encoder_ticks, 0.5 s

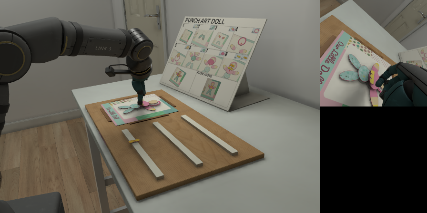R joints -9 18 24 87 24 54 -59, 432 306 834, 0 -1 -100, 19 98 -1, 27, tips 13 12 90, 13 67 91, 5 37 62. Torso joints 298. Camera 334 -497 1129, 18 91 -36, 97 -22 -7
1941,2248,2319,3035,2322,2664,1378,27,13,12,90,13,67,91,5,37,62,298

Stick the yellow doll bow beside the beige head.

2013,1937,2277,3371,2274,2482,1746,27,13,12,90,13,67,91,5,37,62,298
